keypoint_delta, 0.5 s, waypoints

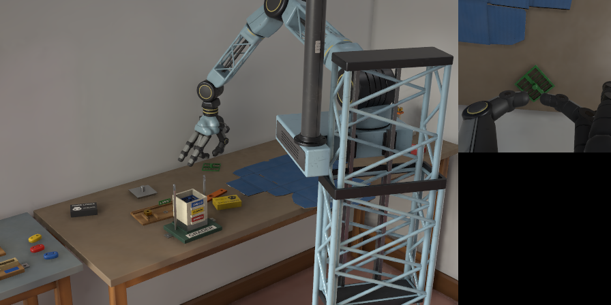R -74 1028 2483, 0 100 0, -77 0 -64, 18, tips 0 -22 158, 30 124 157, 0 20 160, -30 124 157. Base. Camera 1078, 0 38 93, 100 0 0

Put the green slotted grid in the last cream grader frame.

R498536497496500497503500503t500500500i500500500m500500500r500500500 B500500500
